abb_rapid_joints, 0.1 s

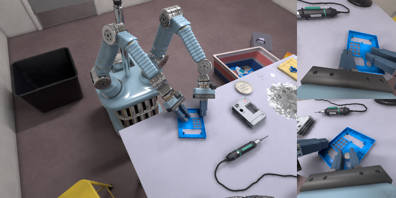R joints -85 40 -64 105 45 11 151, 577 78 22, 77 30 -56, 36 -93 0, 22. L joints 113 -18 107 108 54 29 107, 598 164 28, 70 -37 -61, -46 -89 0, 1. Torso joints 230. Camera 887 -276 806, -51 25 -82, 45 90 0
T_ROB_R: MoveAbsJ [-84.8,39.6,-64.4,104.8,44.8,11.5,150.5], vmax, fine, tool0;
T_ROB_R: g_MoveTo 22.2;
T_ROB_L: MoveAbsJ [113.0,-18.1,107.2,107.7,54.1,29.0,106.7], vmax, fine, tool0;
T_ROB_L: g_MoveTo 0.8;
Set_torso [230.3];

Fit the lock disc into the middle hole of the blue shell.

T_ROB_R: MoveAbsJ [-84.6,39.6,-64.3,104.8,44.8,11.5,150.5], vmax, fine, tool0;
T_ROB_R: g_MoveTo 37.2;
T_ROB_L: MoveAbsJ [113.2,-18.3,107.4,107.6,54.2,29.1,106.7], vmax, fine, tool0;
T_ROB_L: g_MoveTo 0.5;
